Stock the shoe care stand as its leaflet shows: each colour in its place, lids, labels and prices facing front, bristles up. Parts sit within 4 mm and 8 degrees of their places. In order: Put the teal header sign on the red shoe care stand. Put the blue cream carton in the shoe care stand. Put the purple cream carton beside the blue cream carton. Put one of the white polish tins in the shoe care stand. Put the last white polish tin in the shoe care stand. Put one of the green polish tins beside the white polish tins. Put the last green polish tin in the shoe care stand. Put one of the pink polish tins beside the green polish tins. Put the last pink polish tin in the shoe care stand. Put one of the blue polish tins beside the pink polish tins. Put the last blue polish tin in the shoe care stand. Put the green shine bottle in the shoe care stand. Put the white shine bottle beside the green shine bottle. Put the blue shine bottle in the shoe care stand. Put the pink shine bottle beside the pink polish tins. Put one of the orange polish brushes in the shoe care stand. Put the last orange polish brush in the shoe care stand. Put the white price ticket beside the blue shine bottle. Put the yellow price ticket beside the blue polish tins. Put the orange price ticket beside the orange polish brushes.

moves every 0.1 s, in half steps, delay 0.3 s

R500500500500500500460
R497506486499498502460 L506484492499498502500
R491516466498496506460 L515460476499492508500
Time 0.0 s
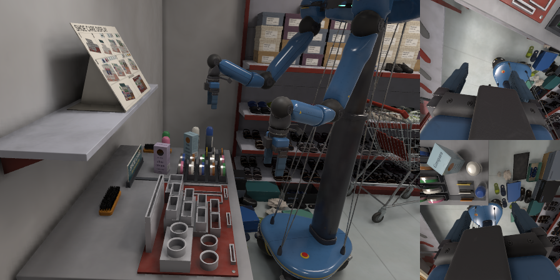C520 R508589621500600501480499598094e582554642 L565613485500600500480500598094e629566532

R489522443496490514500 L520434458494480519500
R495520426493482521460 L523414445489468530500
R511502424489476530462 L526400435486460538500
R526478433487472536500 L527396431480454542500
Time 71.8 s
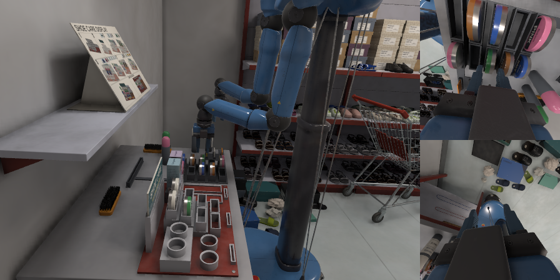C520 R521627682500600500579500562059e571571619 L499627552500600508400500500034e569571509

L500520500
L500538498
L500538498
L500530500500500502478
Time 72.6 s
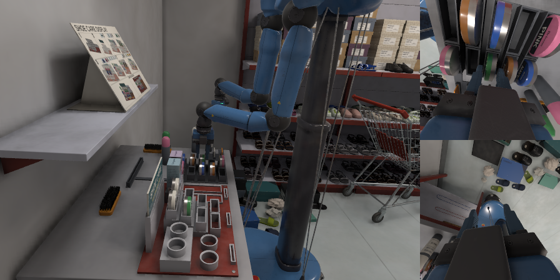C520 R521627682500600500579500562059e571571619 L499635552500600509400500500034e569571509

hold
L500496500
L500480500
L500464500
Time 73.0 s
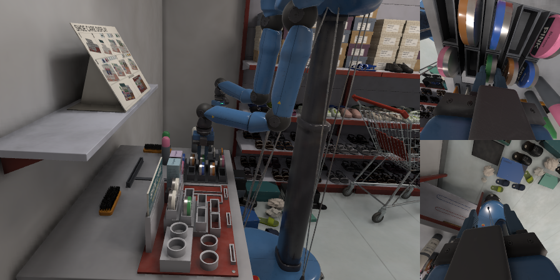C520 R521627682500600500579500562059e571571619 L499636552500600509400500500021e569571509

L500456500
L500450498
L498442489502500502500
L496436477503500505500
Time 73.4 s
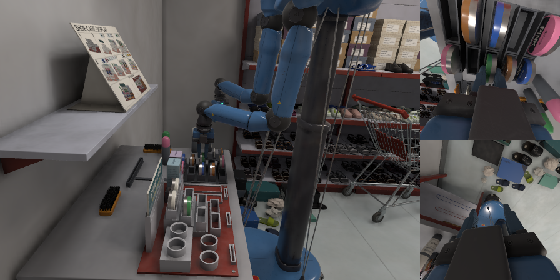C520 R521627681500600500579500562059e571571619 L499630552500600509400500500021e570571509

L494434450502500509500
L493436423502500511500
L492446407500500512500
L490456398498500512500
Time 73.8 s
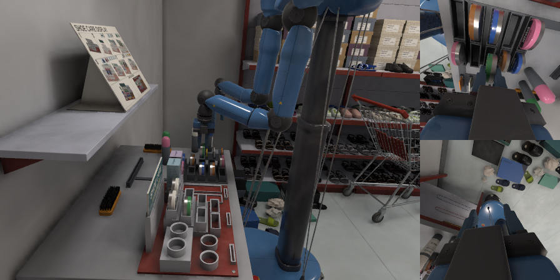C520 R521627682500600500579500562059e571571619 L498619550497599510400497500021e571571508

L489464392494498509500
L490472390492498509500
L490478388491500506500
L490484386489500504500
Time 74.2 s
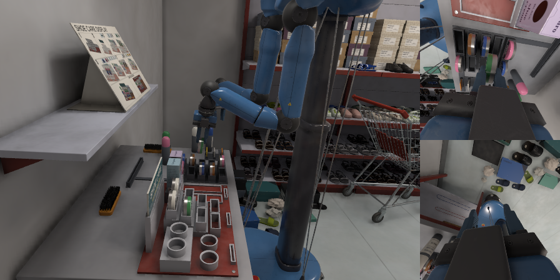C520 R521627681500600500579500562059e571571619 L496605527488599511401488500021e579571506

L490490386490498500500
L488496385490498498500
L488504385491498494500
L488512385492498490500
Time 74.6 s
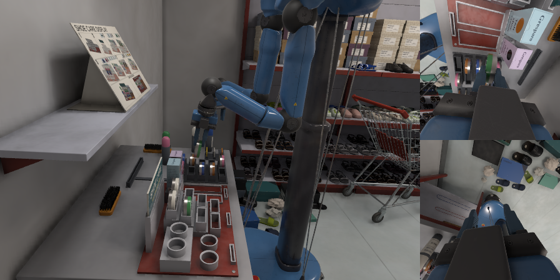C520 R521627682500600500579500562059e571571619 L494601502484599504401484500021e578571507

L485522391494500489500
L483532401497500485500
L484544427501500484500
L489550455503500486500
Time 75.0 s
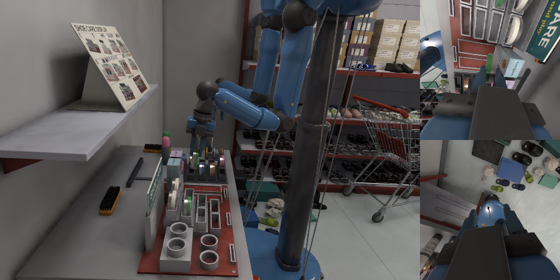C520 R521627682500600500579500562059e571571619 L492602477489599499401489500021e567571503

L494544478
L497532493
L500516500
hold
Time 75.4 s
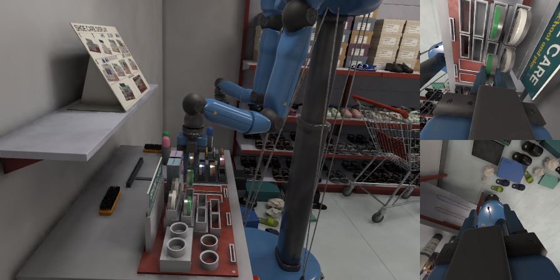C520 R521627681500600500579500562059e571571619 L489612463500600500400500500021e559570499

hold
hold
L500502498500500498500
L500506498
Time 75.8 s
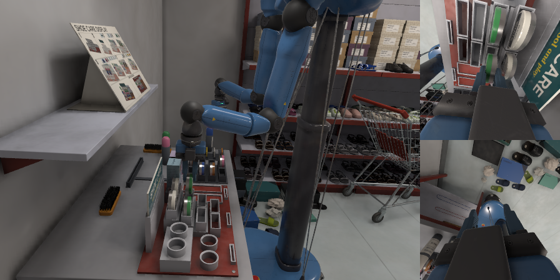C520 R521627682500600500579500562059e571571619 L489615463499600500400499500021e560570499

L500514500
L500522500
L500526500
L500528500
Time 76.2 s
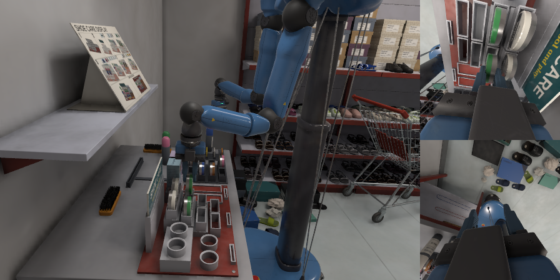C520 R521627681500600500579500562059e571571619 L489616463500600500400500500021e559570499

L502526500
L500522500
L500512500
hold
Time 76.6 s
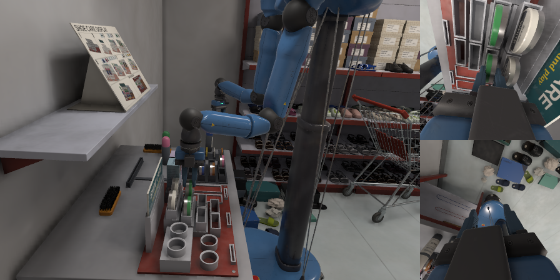C520 R521627681500600500579500562059e571571619 L489622463500600500400500500021e560570499

hold
L500500502500500500510
hold
hold
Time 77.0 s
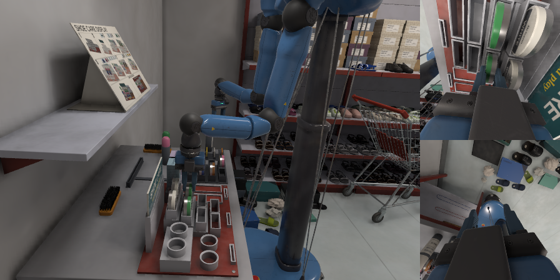C520 R521627681500600500579500562059e571571619 L489625462500600500400500500021e560570499

hold
L502500500
hold
L500488498
L500468498
